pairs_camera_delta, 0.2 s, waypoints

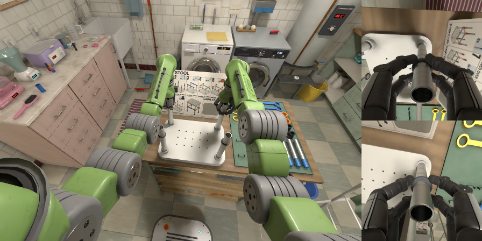R 234 -52 809, 0 62 78, 100 -5 3, 23, tips 19 -20 147, 18 19 146, -18 11 144, -18 -9 144. L -64 -86 835, 0 62 79, 11 -78 61, 12, tips 21 13 145, 18 -15 146, -18 -15 146, -18 18 147. Base. Head 8 52. Camera 806, 0 -61 -79

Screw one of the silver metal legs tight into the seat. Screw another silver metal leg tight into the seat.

R: position x=-1 y=-3 z=+1 rotation rx=+0.4 ry=+4.0 rz=+5.1 grip=-15 thumb thumb_x=+0 thumb_y=+12 thumb_z=-4 index index_x=+1 index_y=-15 index_z=-5 middle middle_x=+1 middle_y=-3 middle_z=-1 ring ring_x=+1 ring_y=+1 ring_z=-1 | L: position x=+0 y=+0 z=+0 rotation rx=+0.4 ry=+5.8 rz=+7.5 grip=-12 thumb thumb_x=-2 thumb_y=-5 thumb_z=-2 index index_x=+0 index_y=+12 index_z=-5 middle middle_x=+0 middle_y=+10 middle_z=-4 ring ring_x=+0 ring_y=-16 ring_z=-6 | base forward=+0 left=+0 turn_left=+0.0
